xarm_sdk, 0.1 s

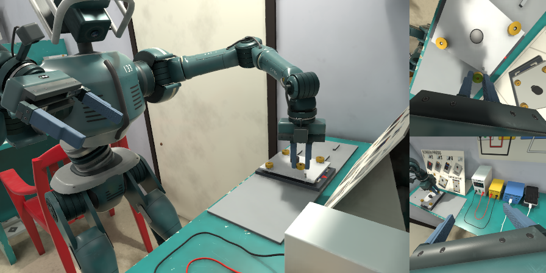R 395 -195 1112, 70 40 -59, 52 -85 4, 110. L 538 259 881, 0 0 -100, 94 34 0, 22. Base. Camera 810 -392 1234, -64 68 -35, 75 65 -10
right.set_servo_cartesian([395.1, -194.9, 1111.5, 176.4, -53.6, 34.5])
right.set_gripper_position(850)
left.set_servo_cartesian([537.8, 258.7, 880.9, -179.9, -0.1, 110.1])
left.set_gripper_position(172)
base.move(0.0, 0.0, 0.0)

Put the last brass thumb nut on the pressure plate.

right.set_servo_cartesian([395.1, -194.8, 1111.6, 176.5, -53.6, 34.5])
left.set_servo_cartesian([545.1, 271.3, 876.9, -180.0, -0.3, 121.6])
left.set_gripper_position(96)
base.move(0.0, 0.2, 0.0)
